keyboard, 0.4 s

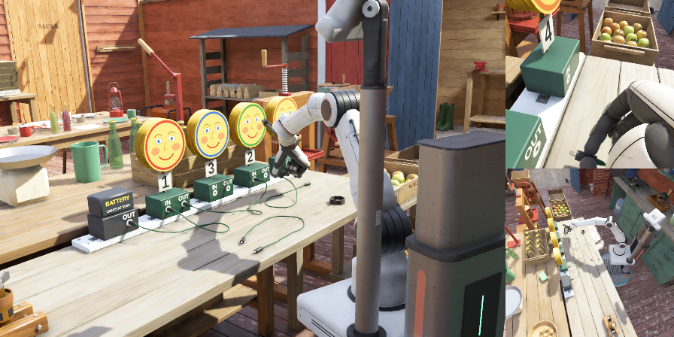R 91 557 1946, -40 88 25, 72 14 68, 0, tips 25 51 154, 27 77 157, 10 64 89, -15 61 80, -31 60 72. Base. Camera 609, -1 26 97, 100 3 0

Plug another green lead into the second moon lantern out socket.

> a16 f8 w11 q3
